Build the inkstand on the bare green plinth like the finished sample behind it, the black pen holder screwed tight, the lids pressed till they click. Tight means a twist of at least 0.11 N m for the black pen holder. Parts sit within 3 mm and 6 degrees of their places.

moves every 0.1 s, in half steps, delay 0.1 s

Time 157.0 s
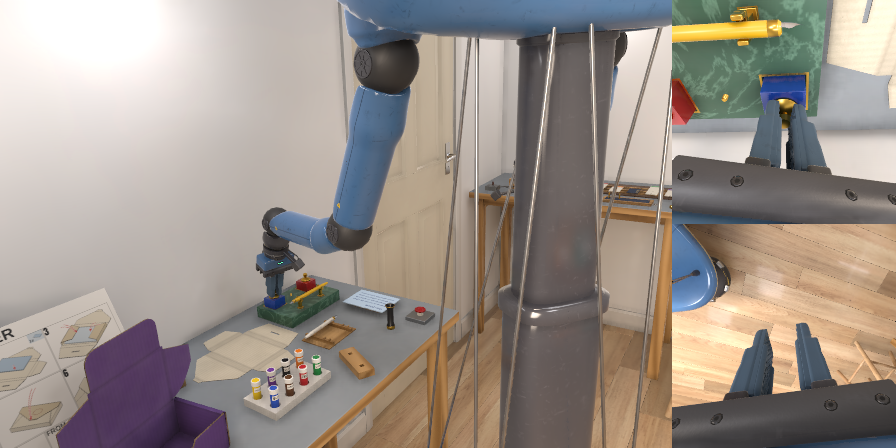C517 R635644635500600500517500599025e628591555 L446658600484597521420500440012e501589525

hold
L500536497
L500526497
L500512497
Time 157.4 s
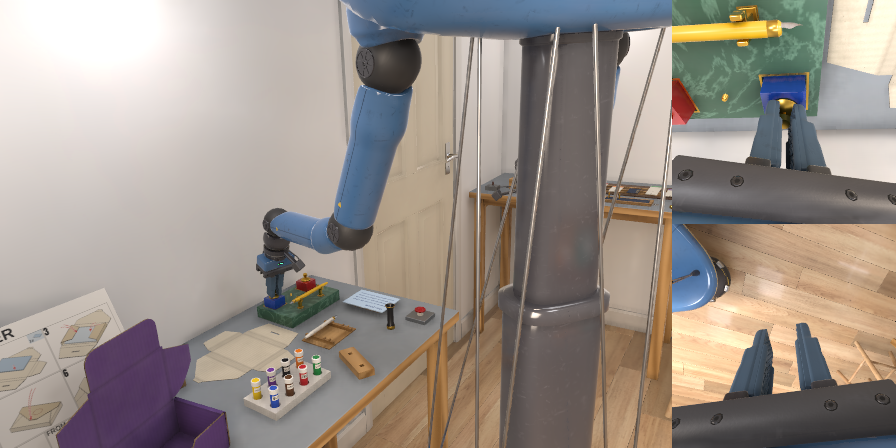C517 R635644634500600501517500599025e628591555 L446658600484596521420500440012e501589525

L500498497
L502486499
L500484500
L502488499
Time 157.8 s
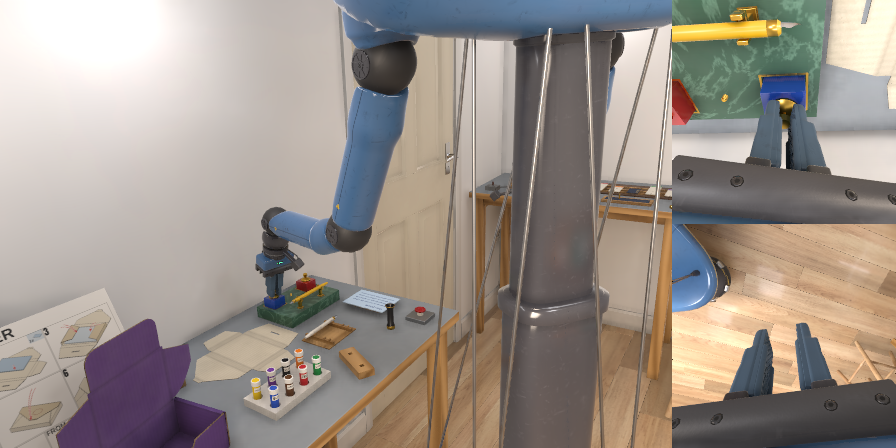C517 R634644635500600500517500599025e628591556 L446657600485597520420500440012e501589524

hold
hold
hold
L500504500
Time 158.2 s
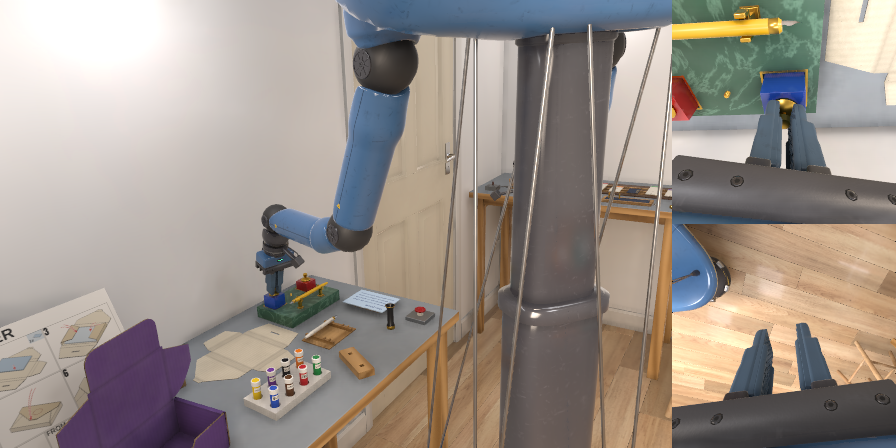C517 R635644635500600500517500599025e628591555 L446656600485597520420500440012e502589524

L500508500
L500508500
L500506500500500500517
hold
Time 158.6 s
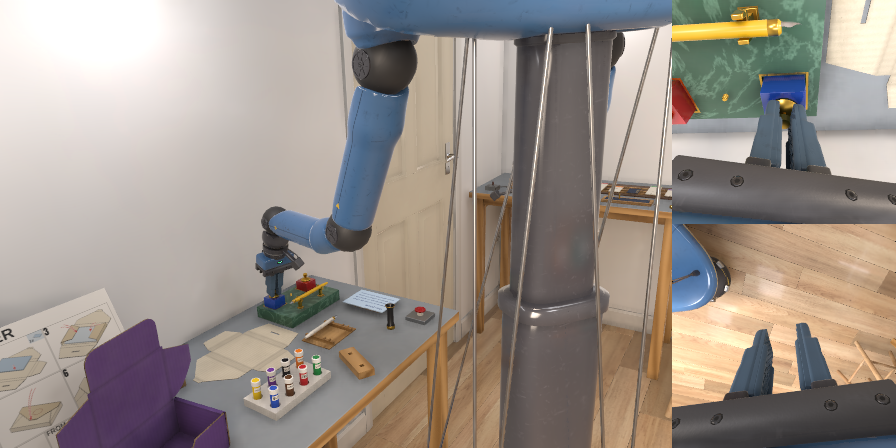C517 R635644635500600500517500599025e628591555 L446658600485597520420500440012e501589524

hold
hold
hold
hold
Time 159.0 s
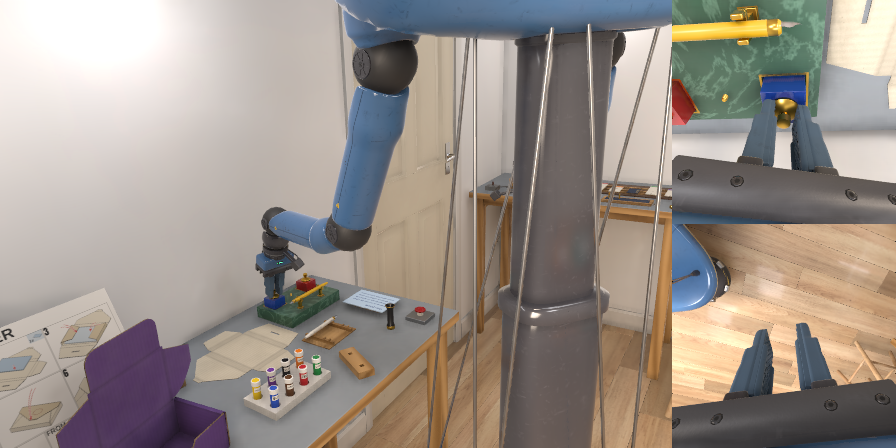C517 R635644635500600500517500599025e628591555 L446658600485597520420500440027e501589525

L500498497
L500482497
L506466498500502500500
L532462489497504500500
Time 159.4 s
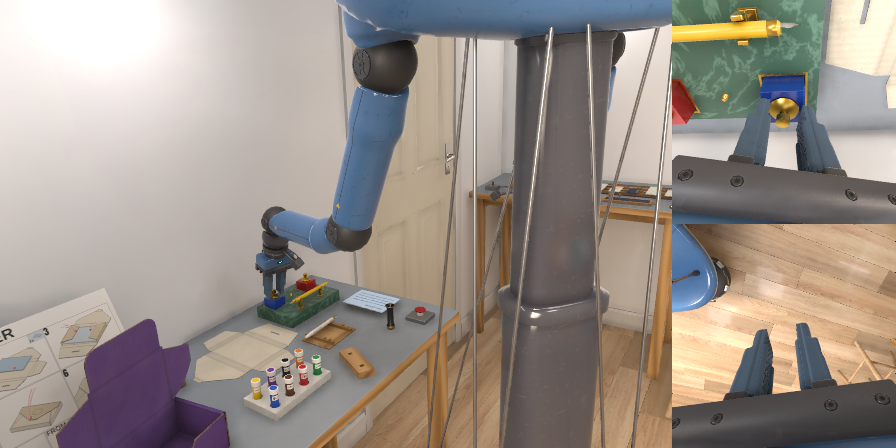C517 R635644635500600500517500599025e628591555 L446656600485597520420500440029e501589524

L562466476494508499517
L592480463492512496500
L615492456489516496500
L624498452489516496500
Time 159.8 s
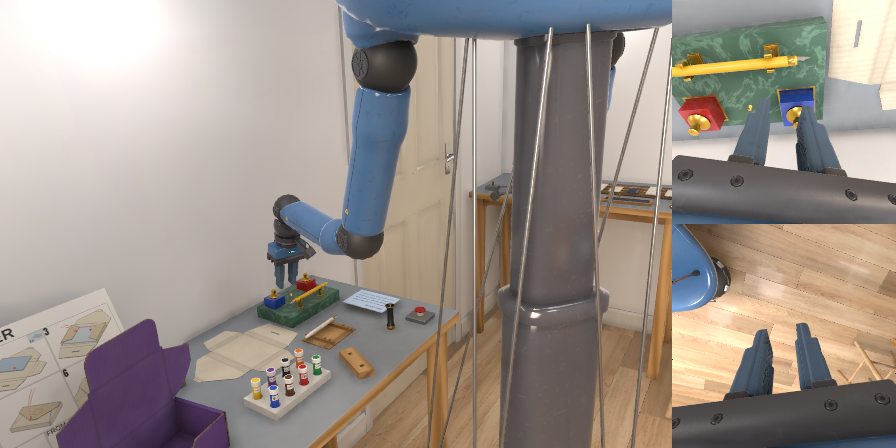C517 R635644635500600500517500599025e628591555 L459649595488598517416499445029e508592517

L626500451488516494500
L624502452488518494500
L625502454490518493500
L625502454490516493500
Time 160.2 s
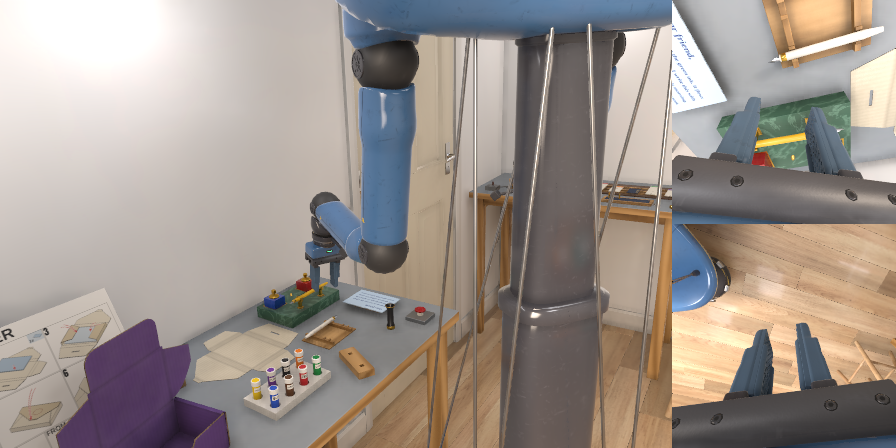C517 R635644635500600500517500599025e628591555 L486649585492599510410497456046e519595504

L626502455490516493500
L622506459490516493500
L611512462491514492500
L580520473494510495500
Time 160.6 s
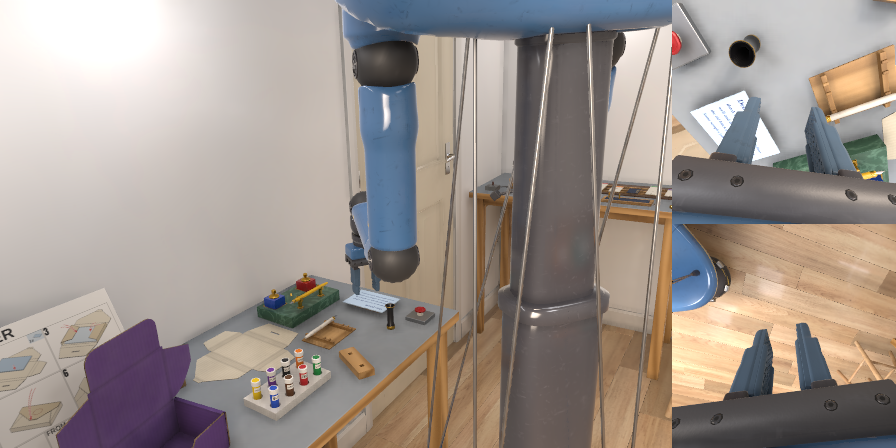C517 R635644635500600500517500599025e628591555 L517650574498600502405499469046e521595492

L545524486
L520518493498502497500
hold
hold
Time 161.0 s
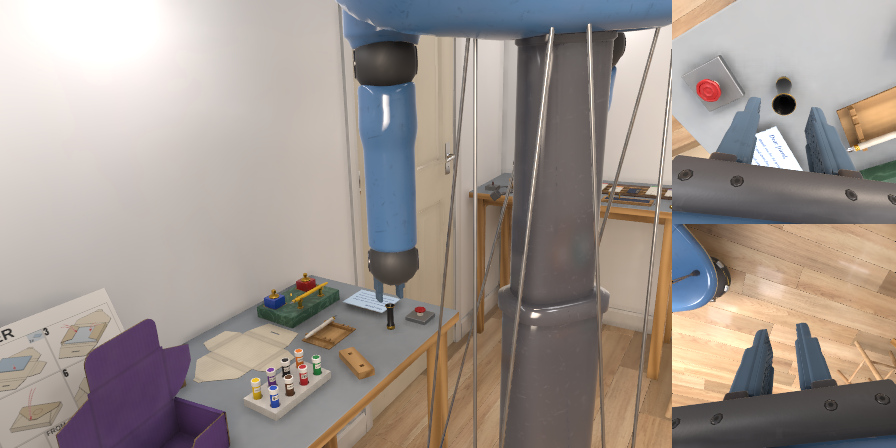C517 R635644635500600500517500599025e628591555 L526654571500600500404500473046e521595492

hold
L500512500
L500526500
L500536500
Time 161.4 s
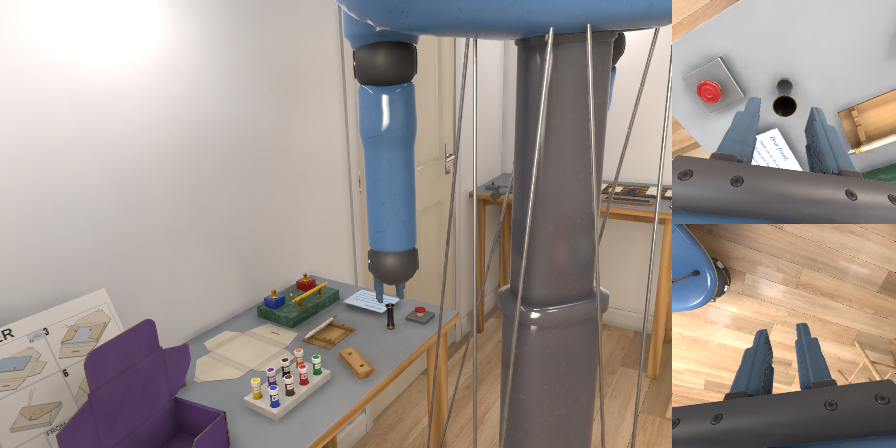C517 R635644635500600500517500599025e628591555 L526655571500600500404500473046e521595492

L500542500
L500538500
L500530500
L500516500
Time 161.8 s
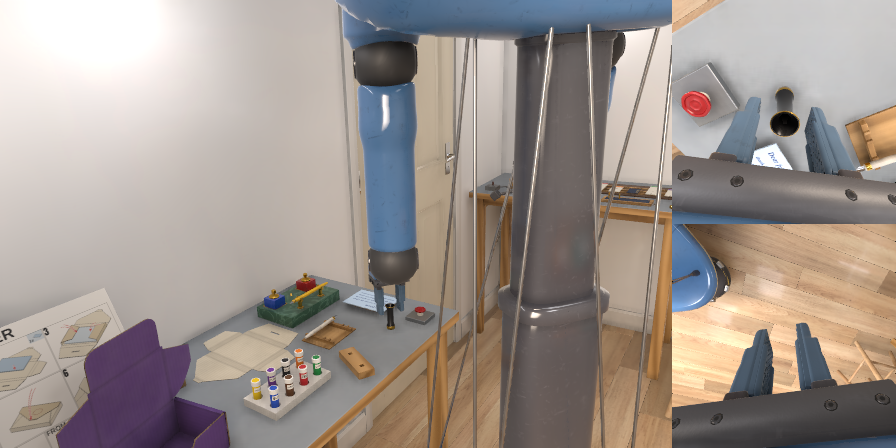C517 R635644635500600500517500599025e628591555 L526663571500600500404500473046e521595492

hold
hold
L500498497500498500467
hold
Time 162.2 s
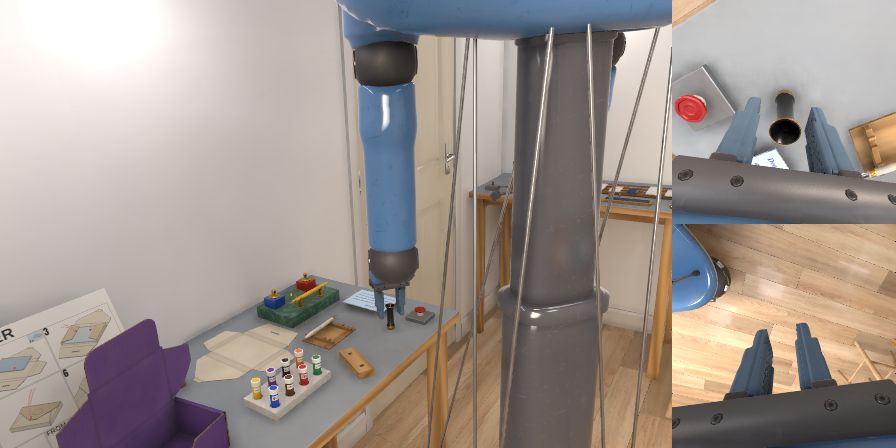C517 R635644635500600500517500599025e628591555 L526665571500600500404500473046e521595492

L500500500
hold
hold
hold
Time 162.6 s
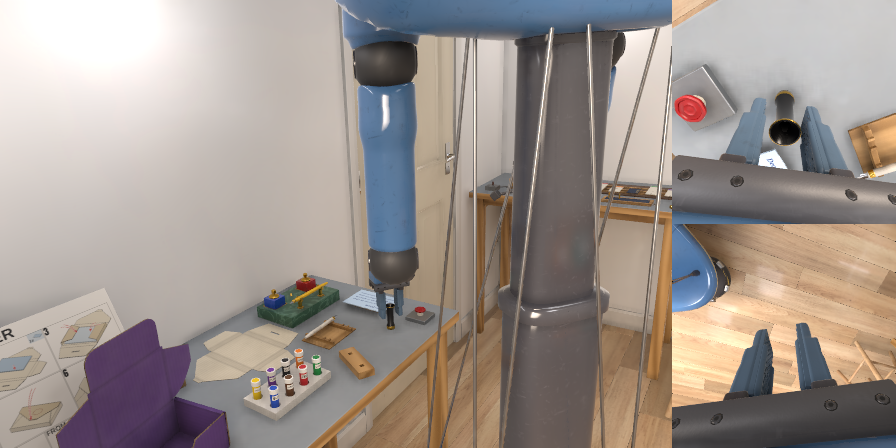C517 R635644635500600500517500599025e628591555 L526666571500600500404500472029e521595492

hold
hold
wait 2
L500486500
L497470502500496500500
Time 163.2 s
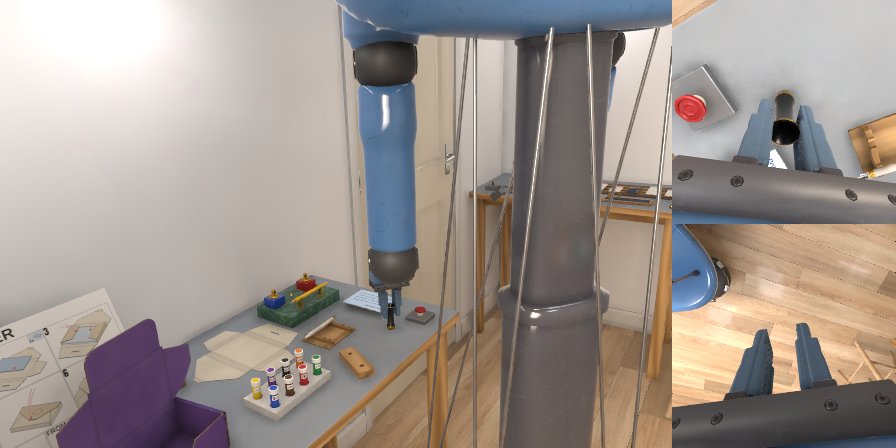C517 R635644635500600500517500599025e628591555 L526665571500600500404500472024e521595492

L481464512500482500500
L460462523500464500500
L437458540500442500500
L420454553501426502500
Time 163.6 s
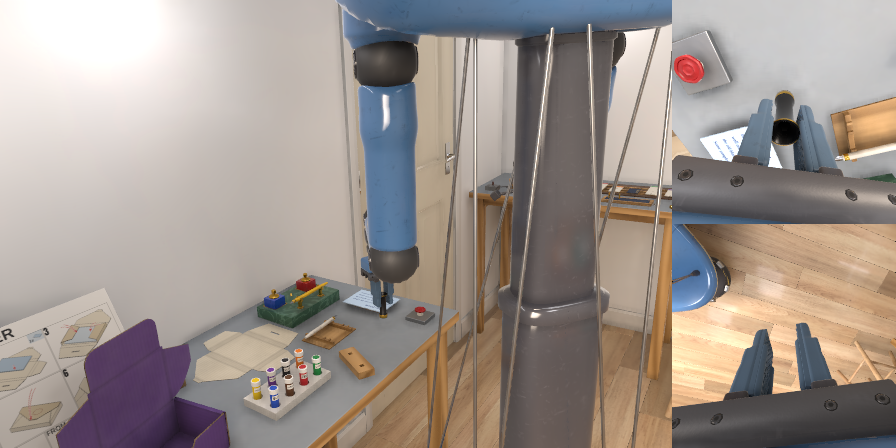C517 R635644635500600500517500599025e628591555 L519657575501600500412501453024e521596494

L409454558501416502500
L406456561500412500500
L404456562500412500500
L405456564501412502500
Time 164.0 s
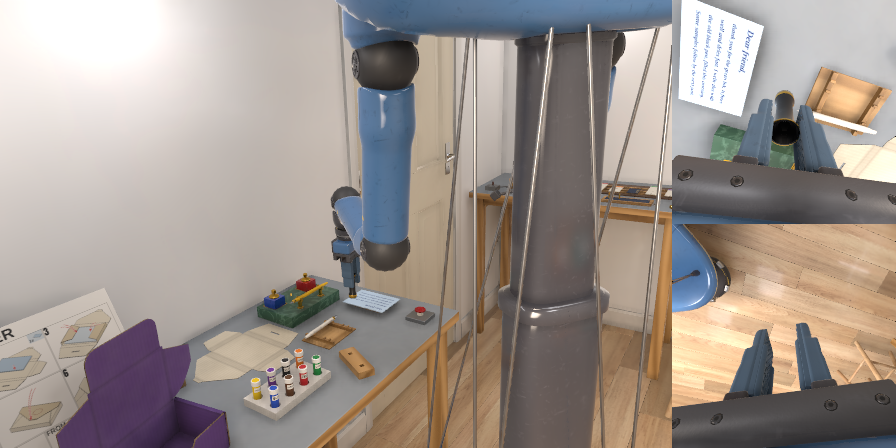C517 R635644635500600500517500599025e628591555 L499647588501600501459501409024e519595508

L404464565500412503500
L401476564498410501500
L400496563500408500500
L402518559501410502500
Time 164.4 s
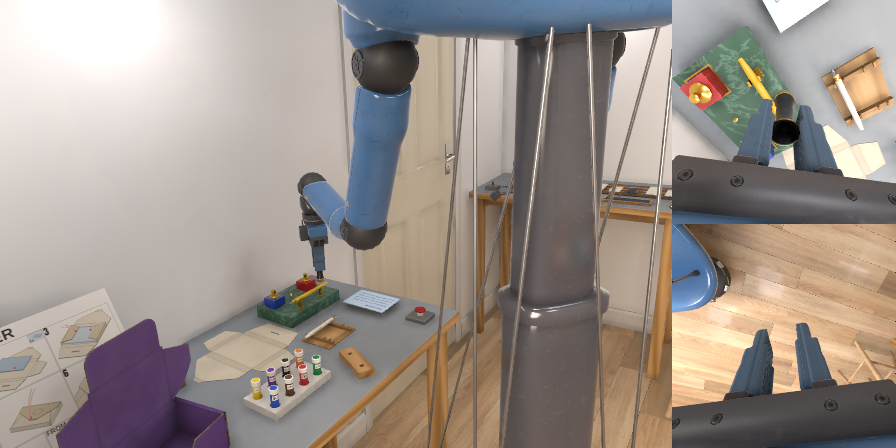C517 R635644635500600500517500599025e628591555 L477641602500600500526500404024e509590527

L411536552501420502500
L426546541501432502500
L452542526501454502500
L478534514501478502500
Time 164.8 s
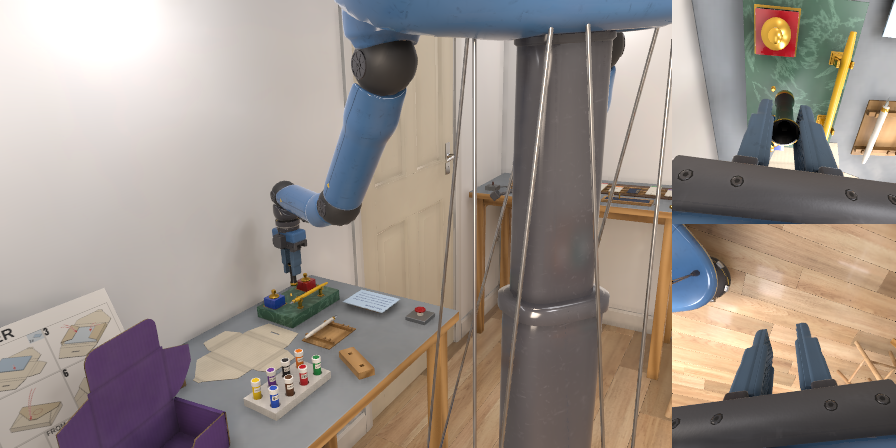C517 R634644635500600500517500599025e628591555 L458649613500600499575499433024e497580542

L495520504501492502500
hold
hold
hold
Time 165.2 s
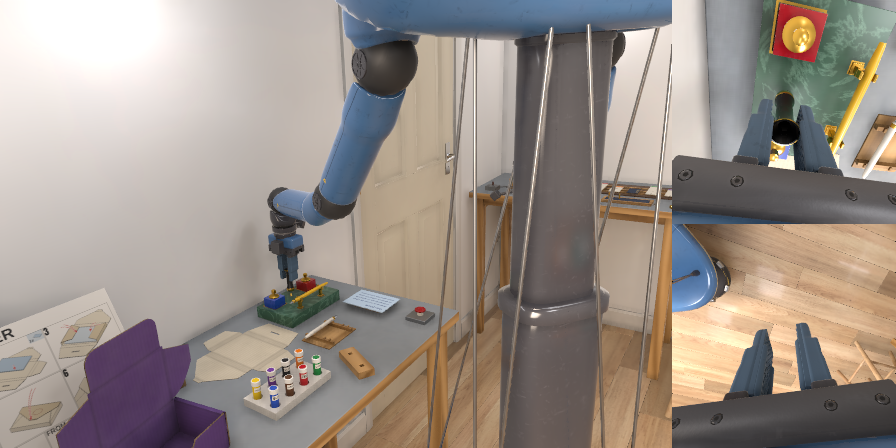C517 R635644635500600500517500599025e628591555 L457652614500600500579500439024e495577545

L500510500
L498520501
L498520501502500499500
L500516500502506499500
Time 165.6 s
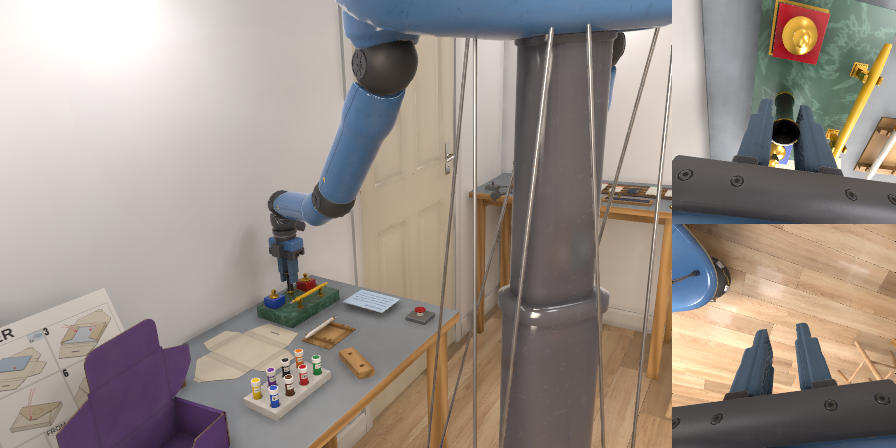C517 R635644635500600500517500599025e628591555 L457655614500600500579500438024e494576546

L502508499500530500500
L500504500500560500500
L498504501500584500500
L500504503500600500500
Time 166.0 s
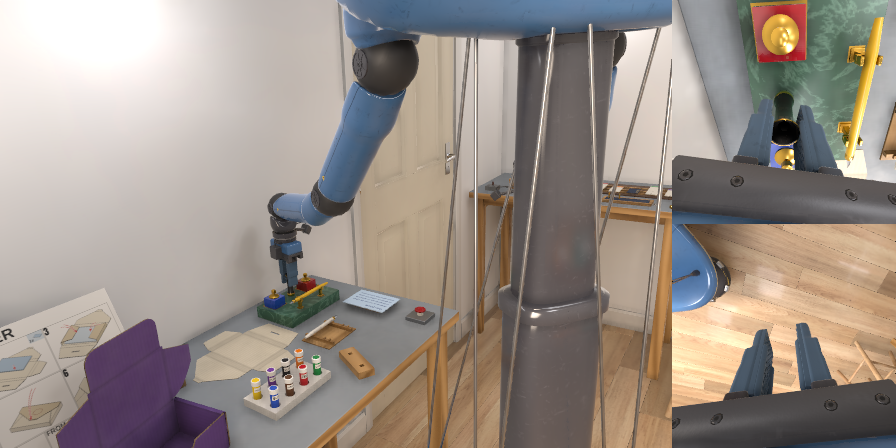C517 R635644635500600500517500599025e628591555 L457656614500600500547500412024e494575547

L501504502500608500500
L501504502500610500500
L501504502500608500500
L501504502500608500500
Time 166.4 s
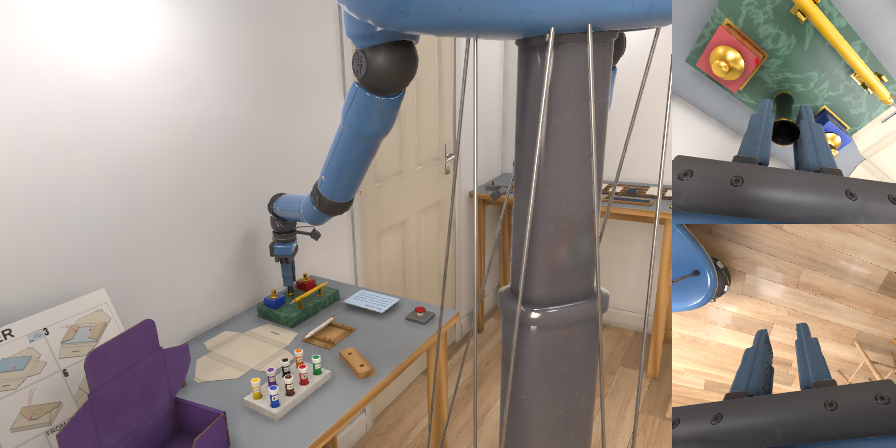C517 R635644635500600500517500599025e628591555 L457656614500600500477500403024e494575547

L501504502500608500500
L501504502500608500500
L501504502500608500500
L501504502499610498500
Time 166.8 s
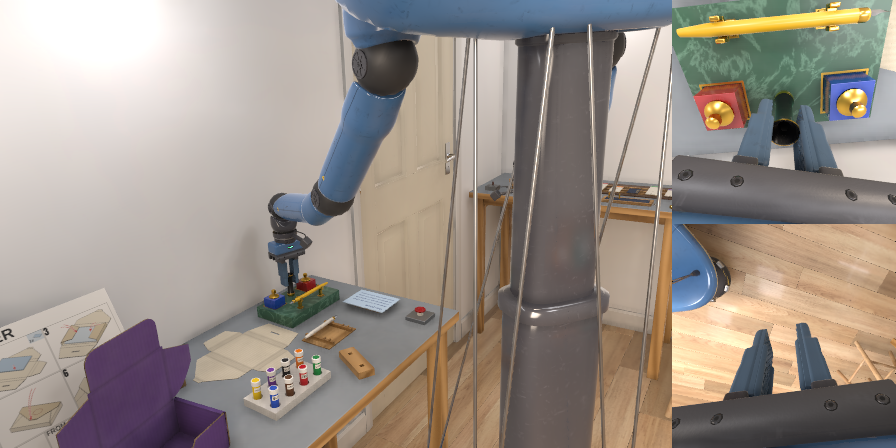C517 R635644635500600500517500599025e628591555 L457656614500600500413500451024e494575547

L503504500499610498500
L503504500500608500500
L503504500500608500500
L503504500500610500500
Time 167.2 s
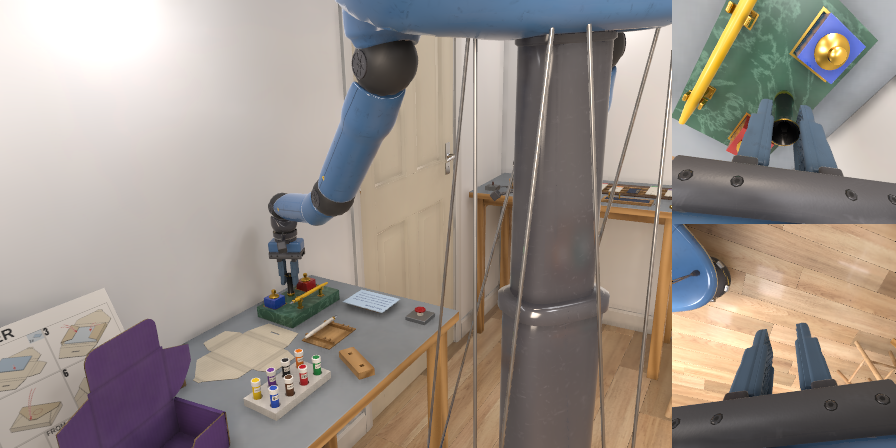C517 R635644635500600500517500599025e628591555 L457657614500600500405500531024e494575547

L503504500500610500500
L502504499499608498500
L502504499500608500500
L502504499500606500500
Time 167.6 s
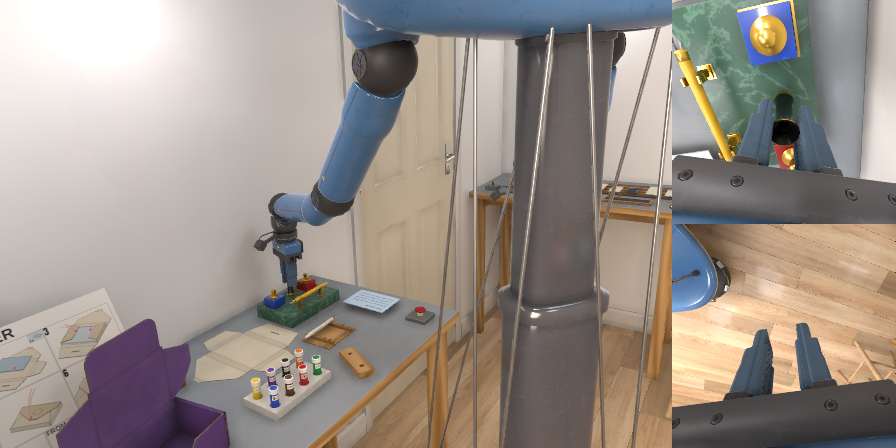C517 R635644635500600500517500599025e628591555 L457657614499600500469500595024e494576546

L502504499499592498500
L502504499500574500500
L502504499500542500500
hold
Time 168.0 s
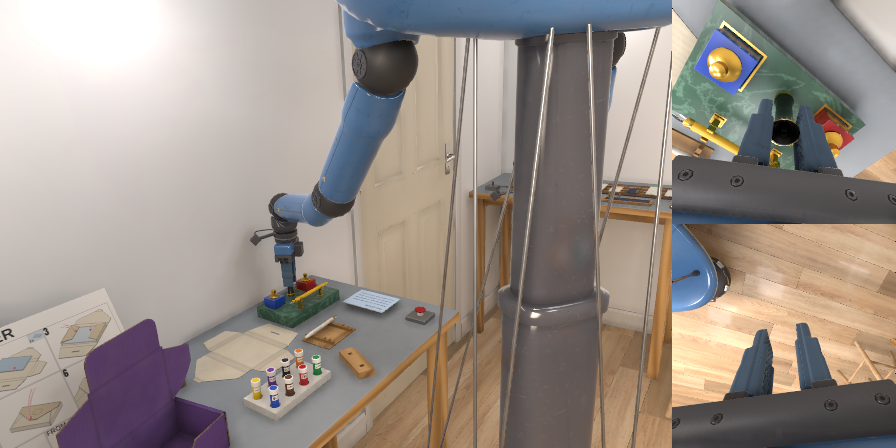C517 R635644635500600500517500599025e628591555 L457657614499600500522500598024e494576546

L502504499500502500500
hold
L502504499500500500510
L502504499499500498509
hold
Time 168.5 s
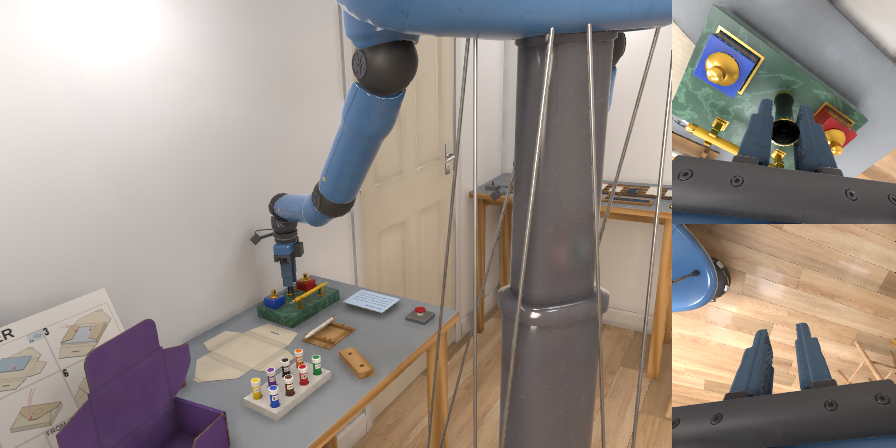C517 R635644635500600500517500599025e628591555 L457657614499600500523500597024e494576546

L500504500500500500500
hold
hold
L502498499500494500500
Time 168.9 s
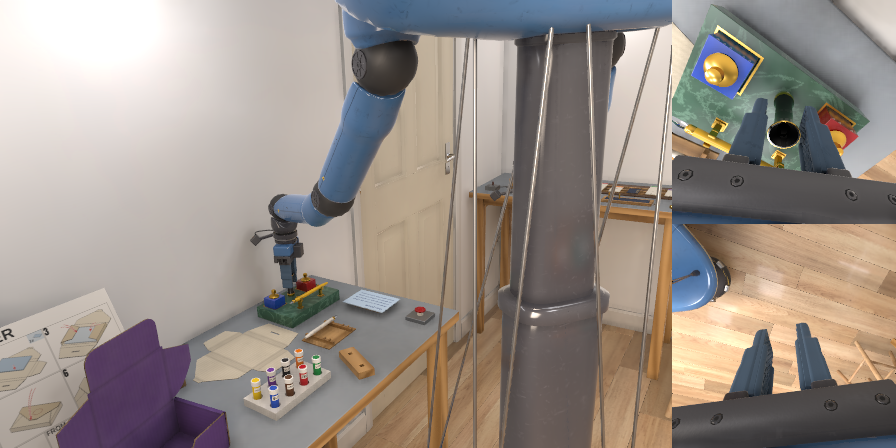C517 R635644635500600500517500599025e628591555 L457657614500600500523500597033e494576547

L502498499500468500500
L500498500500438500500
L500498500500412500500
L500498500500394500500
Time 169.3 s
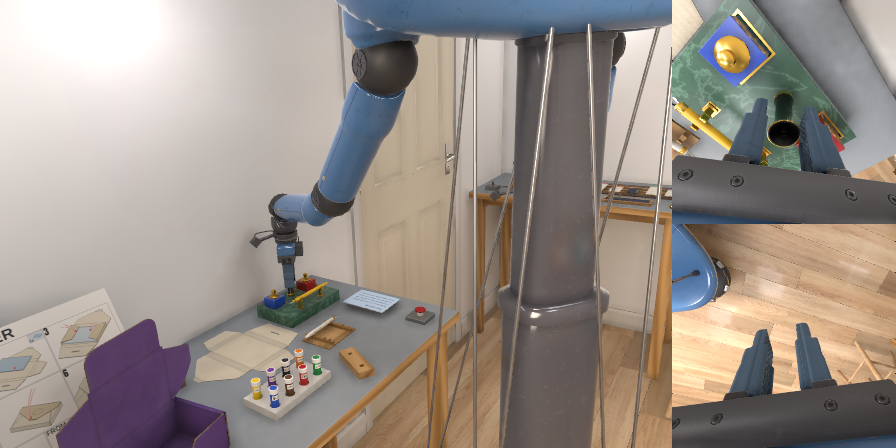C517 R635644635500600500517500599025e628591555 L457657614500600500490500599033e494576547

L500498500500388500500
L500500500500388500500
L500500500500388500500
L500498500500386500500
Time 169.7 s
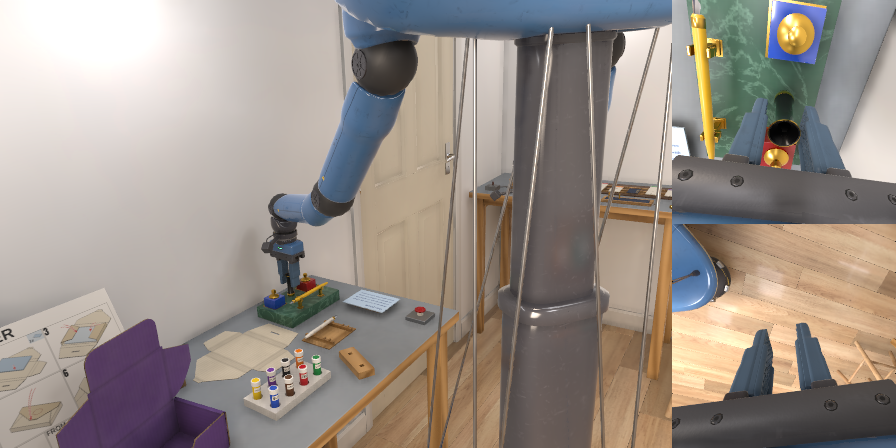C517 R635644635500600500517500599025e628591555 L457657614500600500418500558033e494576547

L500498500500386500500
L500500500500388500500
L500500500500386500500
L500500500500386500500
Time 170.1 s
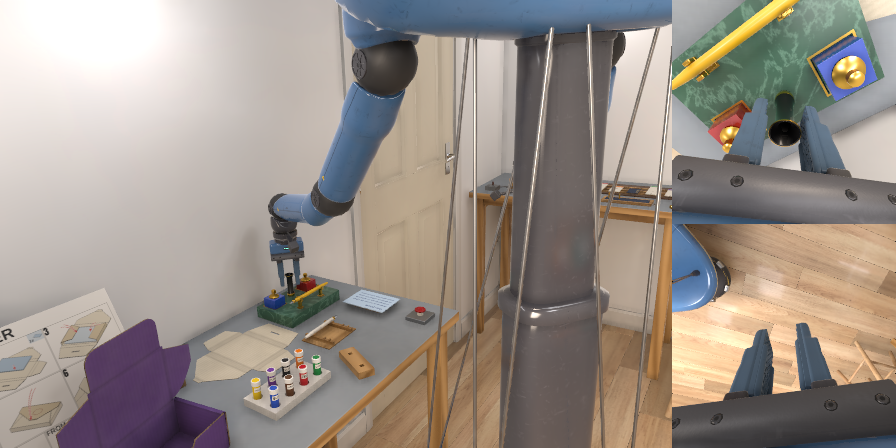C517 R635644635500600500517500599025e628591555 L457657614500600500403500474033e494575547

L500500500500386500500
L500498500500388500500
L502498499500388500500
L500500497500386500500
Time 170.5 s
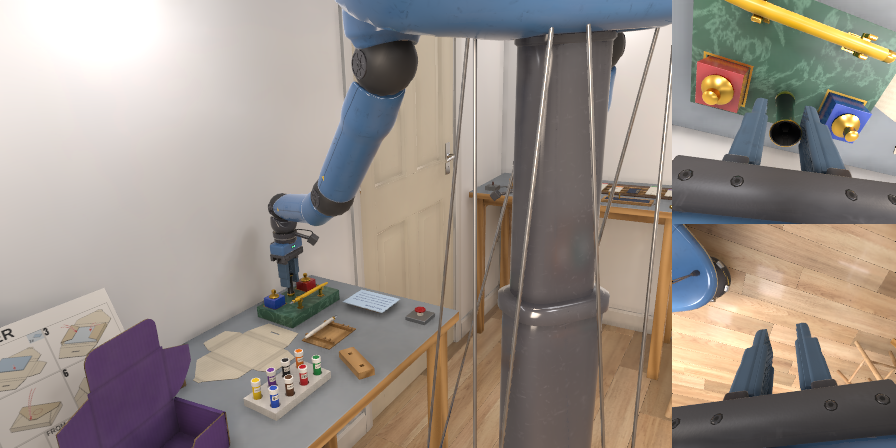C517 R635644635500600500517500599025e628591555 L457657614500600500468500405033e494575547

L500500500500386500500
L500500500500386500500
L500500500500388500500
L500500500500386500500
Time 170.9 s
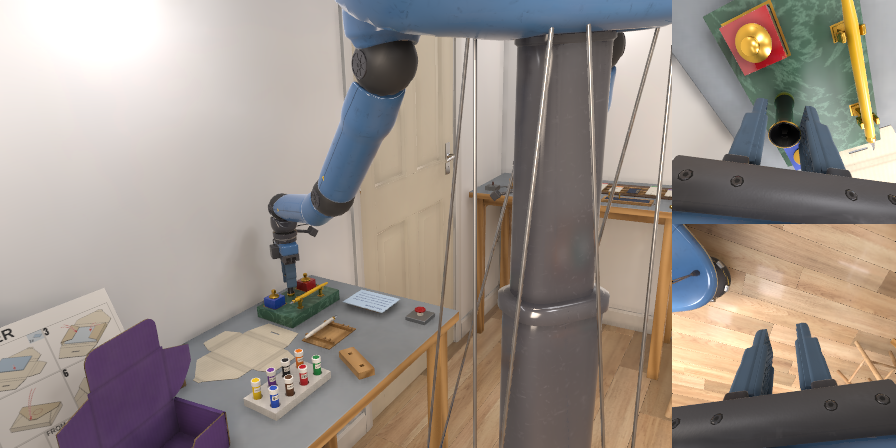C517 R635644635500600500517500599025e628591555 L457657614500600500542500409033e494575547

L500498500501386502500
L500498500501390502500
L502500499500404500500
L499500498500424500480
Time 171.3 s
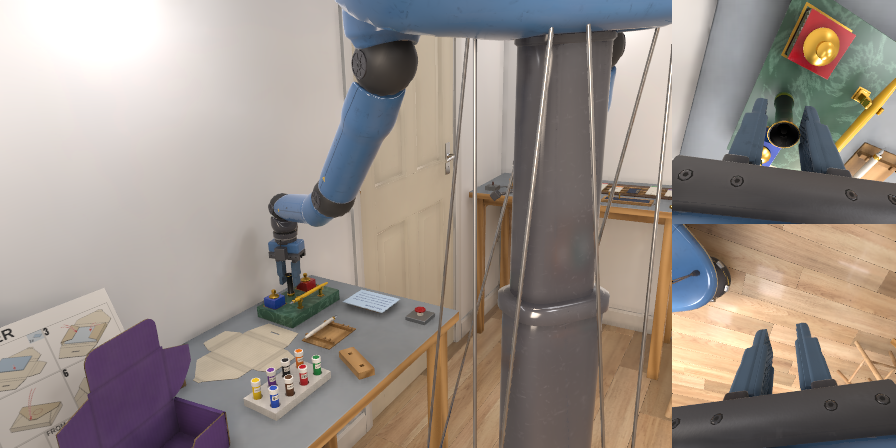C517 R635644635500600500517500599025e628591555 L457657614500600501596500471033e494576546

L499500498500456500500
L500500500
L502500499500498500500
L500500500500506500500
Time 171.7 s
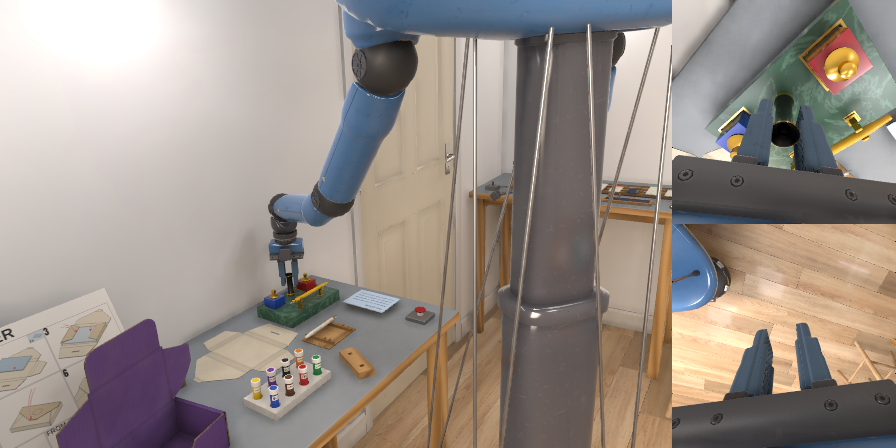C517 R635644635500600500517500599025e628591555 L457657614500600500600500498025e494576546

L500500500500532500500
L500500500500562500500
L500500500500588500500
L500500500500606500500
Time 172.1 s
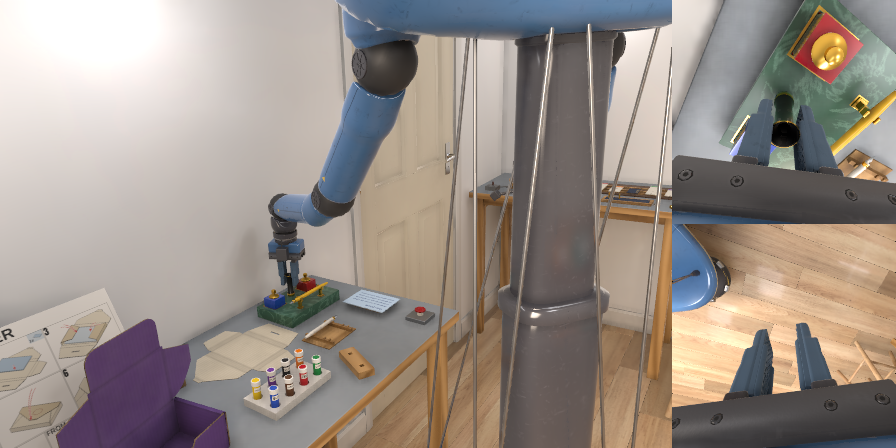C517 R635644635500600500517500599025e628591555 L457657614500600500594500465025e494576546

L500500500500612500500
L500500500500614500500
L500500500500614500500
L500500500500614500500
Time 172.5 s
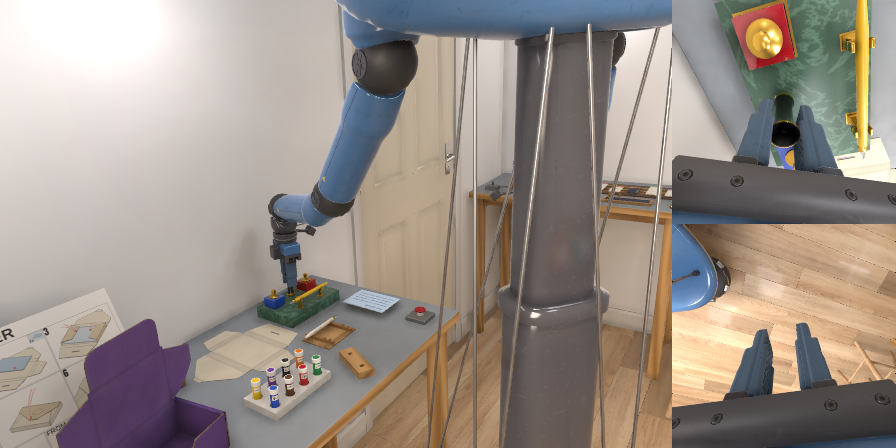C517 R635644635500600500517500599025e628591555 L457657614500600501525500403025e494576546

L500500500500614500500
L500500500500612500500
L500500500500612500500
L500500500500614500500
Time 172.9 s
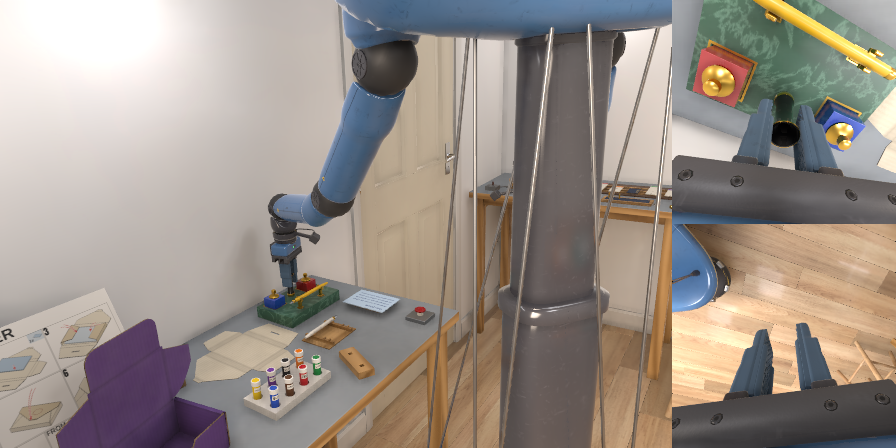C517 R635644635500600500517500599025e628591555 L457657614500600500442500418025e494576546

L500500500500614500500
L500500500500614500500
L501500502500614500500
L501500502500612500500
